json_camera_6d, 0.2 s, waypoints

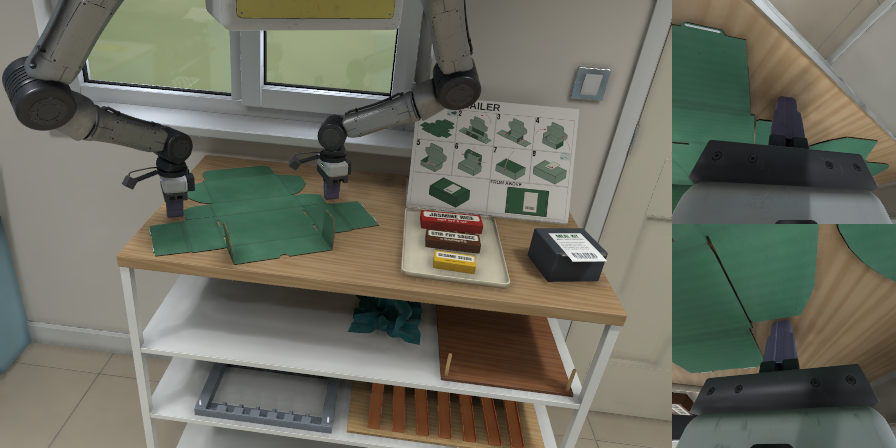R -12 -81 1494, -4 87 48, -36 -46 81, 0. L -394 -31 1354, -8 88 47, -36 -47 81, 0. Base. Camera 659, 6 -88 -48
{"right": {"position": [-0.012, -0.081, 1.494], "rotation": [-0.933, 0.144, -0.329, -0.357, -0.464, 0.811], "gripper": 0.000}, "left": {"position": [-0.394, -0.031, 1.354], "rotation": [-0.928, 0.102, -0.357, -0.362, -0.467, 0.807], "gripper": 0.000}, "base": [0.000, 0.000, 0.000]}

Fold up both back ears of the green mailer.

{"right": {"position": [-0.022, -0.078, 1.491], "rotation": [-0.933, 0.138, -0.333, -0.358, -0.466, 0.809], "gripper": 0.000}, "left": {"position": [-0.384, -0.031, 1.358], "rotation": [-0.929, 0.109, -0.353, -0.361, -0.467, 0.807], "gripper": 0.000}, "base": [0.000, 0.000, 0.000]}
